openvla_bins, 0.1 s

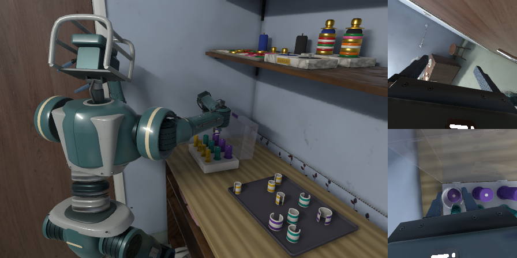R 132 -5 1443, 37 77 52, 47 32 -82, 44. L -567 -220 1142, -88 48 -5, 34 68 65, 110. Base. Camera 667, 1 -93 -36

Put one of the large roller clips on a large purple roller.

128 132 130 128 128 128 92 128 128 128 128 128 128 255 128 128 128
